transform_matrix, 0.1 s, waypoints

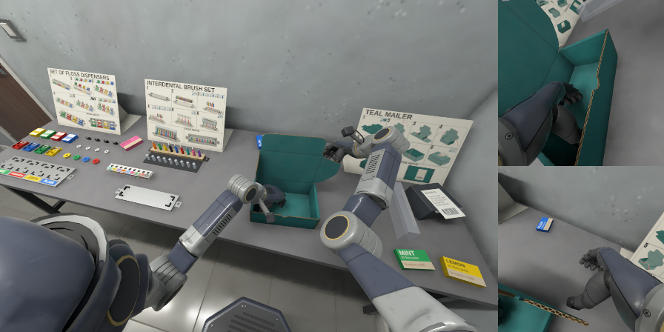R 669 -113 129, -18 40 -90, 98 18 -12, 75, tips 15 2 124, 21 92 125, 4 92 125, -12 92 122, -28 92 108. L 476 47 17, 1 0 -100, -76 65 -1, 72, tips 15 -2 124, 21 -89 125, 4 -88 125, -13 -91 121, -27 -92 108. Base. Camera 105 23 662, 64 20 -74, 30 -96 0
right matrix: -0.110 0.977 -0.180 0.669 0.899 0.175 0.401 -0.113 0.423 -0.118 -0.898 0.129; gripper: 0.075; thumb: 0.015 0.002 0.124; index: 0.021 0.092 0.125; middle: 0.004 0.092 0.125; ring: -0.012 0.092 0.122; little: -0.028 0.092 0.108
left matrix: -0.648 -0.761 0.010 0.476 -0.761 0.648 -0.001 0.047 -0.006 -0.008 -1.000 0.017; gripper: 0.072; thumb: 0.015 -0.002 0.124; index: 0.021 -0.089 0.125; middle: 0.004 -0.088 0.125; ring: -0.013 -0.091 0.121; little: -0.027 -0.092 0.108
base: 0.000 0.000 0.000

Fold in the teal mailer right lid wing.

right matrix: -0.109 0.977 -0.182 0.671 0.900 0.175 0.400 -0.113 0.423 -0.120 -0.898 0.128; gripper: 0.076; thumb: 0.015 0.002 0.125; index: 0.021 0.093 0.125; little: -0.027 0.095 0.107
left matrix: -0.636 -0.772 -0.003 0.474 -0.772 0.636 -0.001 0.048 0.003 0.002 -1.000 0.003; gripper: 0.071; thumb: 0.015 -0.004 0.124; index: 0.021 -0.090 0.125; middle: 0.004 -0.090 0.126; little: -0.028 -0.093 0.108
